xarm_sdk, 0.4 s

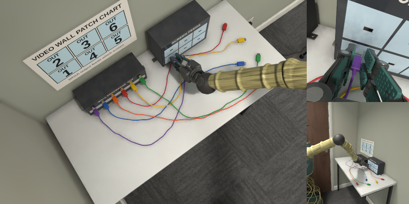R 950 -281 74, 88 3 -48, 4 -100 0, 19. Base. Camera 478 51 1185, 31 -11 -94, -54 -84 -8
arm.set_servo_cartesian([949.5, -280.6, 73.8, 179.8, -61.3, 2.4])
arm.set_gripper_position(145)
base.move(0.0, 0.0, 0.0)

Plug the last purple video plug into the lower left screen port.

arm.set_servo_cartesian([960.8, -280.0, 73.1, 179.5, -62.3, 2.6])
arm.set_gripper_position(0)
